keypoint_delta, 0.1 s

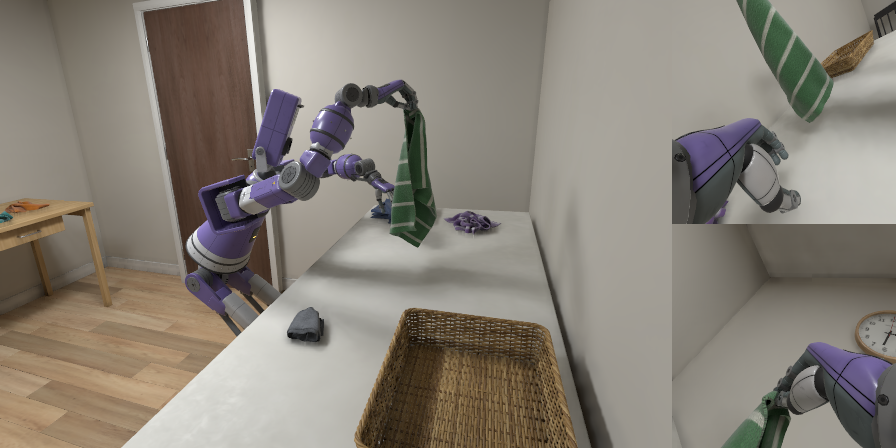R 236 41 1355, 74 61 27, 58 -79 21, 0, tips 15 44 124, 23 55 127, 6 44 122, -13 47 121. L 198 460 1639, 17 97 -20, -62 26 74, 47, tips 15 -16 124, 21 -78 125, 4 -78 125, -13 -78 122. Base. Camera 1393, -1 30 95, 100 5 0

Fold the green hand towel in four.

R496502513501502491502502489t505538477i496470485m498495497r500500500 L500500500497501503503499497t500500500i500500500m500500500r500499500 B500500500
